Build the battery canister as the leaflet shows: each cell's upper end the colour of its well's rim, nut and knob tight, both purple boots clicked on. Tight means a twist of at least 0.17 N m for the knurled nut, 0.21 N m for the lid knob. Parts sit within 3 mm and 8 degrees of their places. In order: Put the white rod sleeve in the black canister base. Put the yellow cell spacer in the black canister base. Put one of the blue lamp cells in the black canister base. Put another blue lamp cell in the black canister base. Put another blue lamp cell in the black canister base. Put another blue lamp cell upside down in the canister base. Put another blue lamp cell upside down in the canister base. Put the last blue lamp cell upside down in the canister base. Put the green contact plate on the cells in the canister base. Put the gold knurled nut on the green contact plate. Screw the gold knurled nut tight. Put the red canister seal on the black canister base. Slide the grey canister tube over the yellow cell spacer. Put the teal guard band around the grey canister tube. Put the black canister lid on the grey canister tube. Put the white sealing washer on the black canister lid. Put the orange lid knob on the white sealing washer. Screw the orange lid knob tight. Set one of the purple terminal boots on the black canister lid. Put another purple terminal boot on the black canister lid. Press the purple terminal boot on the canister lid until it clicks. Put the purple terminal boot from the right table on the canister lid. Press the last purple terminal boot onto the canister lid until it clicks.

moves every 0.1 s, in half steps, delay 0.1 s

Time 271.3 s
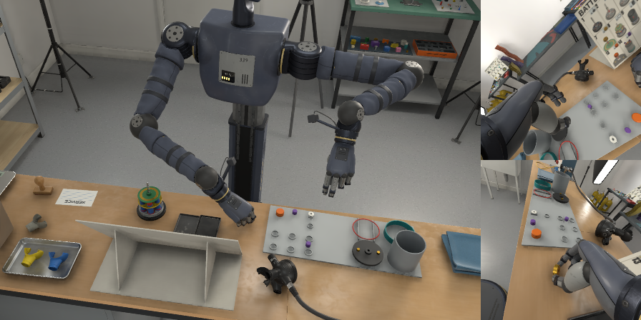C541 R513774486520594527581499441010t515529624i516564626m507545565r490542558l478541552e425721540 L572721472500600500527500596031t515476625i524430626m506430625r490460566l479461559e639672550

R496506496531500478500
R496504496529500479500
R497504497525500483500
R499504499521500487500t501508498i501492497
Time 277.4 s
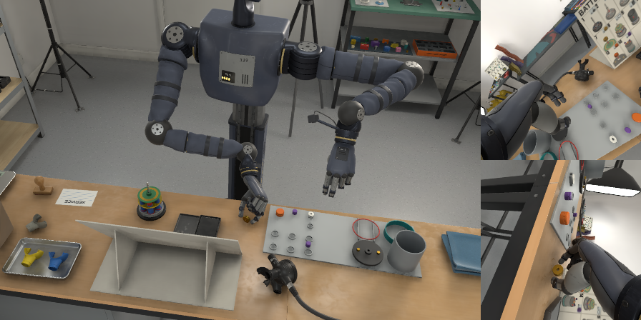C541 R514775489456565438582500442018t516524624i515571626m506544574r490540566l478539559e437726541 L572721472500600500527500596031t515476625i524430626m506430625r490460566l479461559e639672550

hold
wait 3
Rt500504500i500495500
Ri500494500
Rt500504500i500494500
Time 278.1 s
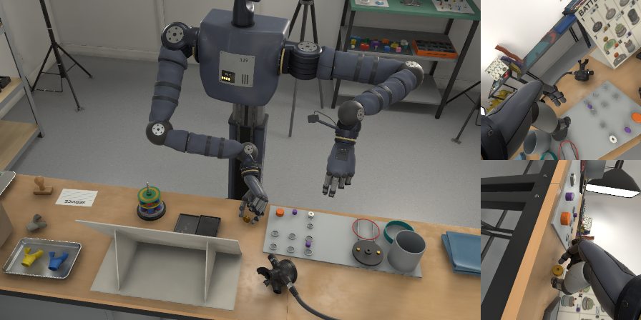C541 R514775489456565438582500442017t516524624i515570626m506544574r490540566l478539559e437727541 L572721472500600500527500596031t515476625i524430626m506430625r490460566l479461559e639672550

Rt499504500i500494500
Rt499504500i500494500
Rt500501500i500496499
Rt501507498i501492497m500500499r500500499l501501499
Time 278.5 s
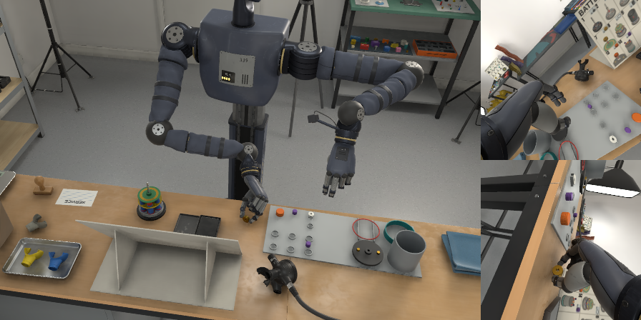C541 R514775489456565438582500442011t515528625i515564626m506544574r490540566l478539559e437727541 L572721472500600500527500596031t515476625i524430626m506430625r490460566l479461559e639672550

Rt502513496i502487495m500500497r500500497l501501498
Rt501516495i502487495l501501497
Ri502486496m500500497r500500497
Rm500500497r500500497l500500498
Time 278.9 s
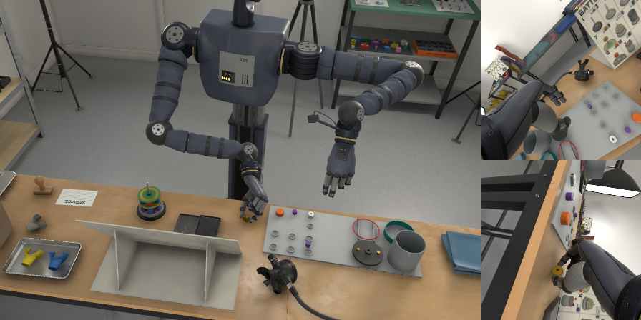C541 R514775489456565438581500442009t516529624i515562625m506544572r490540564l479540557e437727541 L572721472500600500527500596031t515476625i524430626m506430625r490460566l479461559e639672550

Rm500500497l500500498
Rt501514496m500500497r500500497l500500498
R500498500501500499500
R499494499506502495500m500500497r500500497l500501498
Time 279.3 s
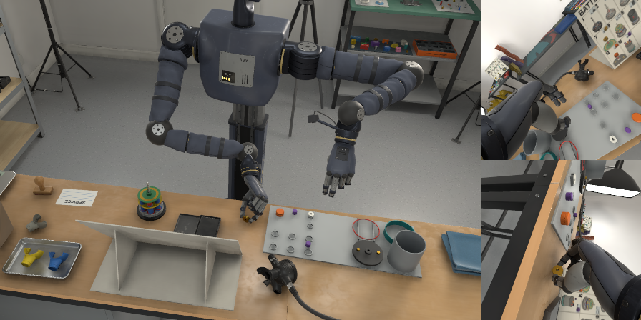C541 R514775489456565438581500442009t515529624i515563626m506544568r491540561l479540554e437727541 L572721472500600500527500596031t515476625i524430626m506430625r490460566l479461559e639672550

R497490497515502489500
R497490497524500484500
R496490496528500480500m500500497r499501498l500501498
R496494496529500479500
